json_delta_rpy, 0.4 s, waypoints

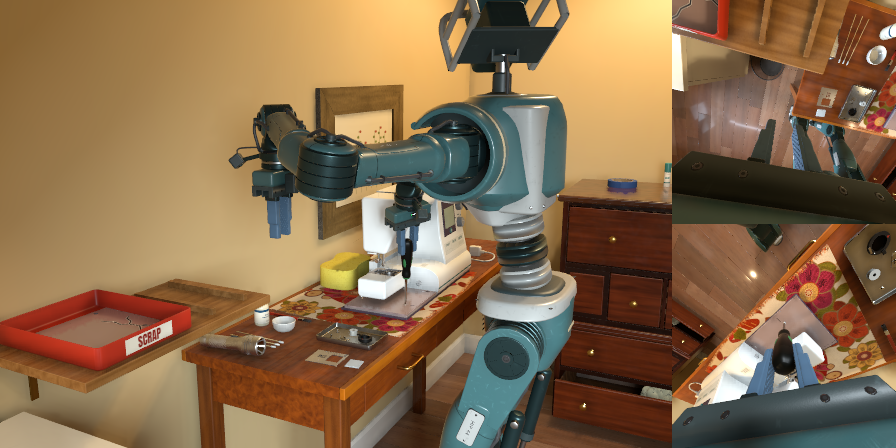R 312 -180 950, 12 -24 -96, 52 84 -14, 25. L 359 328 1095, 1 0 -100, 1 -100 0, 24. Base. Camera -365 1397 1382, 48 -85 -21, -87 -49 -2

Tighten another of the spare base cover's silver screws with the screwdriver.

{"right": {"position": {"x": 0.1, "y": -1.9, "z": 0.9}, "rotation": {"roll": -0.3, "pitch": 13.2, "yaw": 49.6}, "grip": 0.00}, "left": {"position": {"x": 0.2, "y": -0.4, "z": 0.7}, "grip": 0.23}, "base": {"forward": -0.5, "left": -0.2, "turn_left": 0.0}}
